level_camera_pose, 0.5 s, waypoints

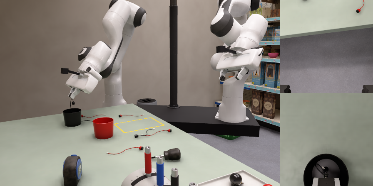R -306 240 1106, -53 74 -42, -63 0 78, 0. L 345 159 983, -51 78 -37, -36 19 91, 80. Camera 1223, -1 21 98, 100 3 0
R424560527447574458437500578000 L586540496449578463464519591080

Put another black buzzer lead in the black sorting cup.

R422578525448574458437500578000
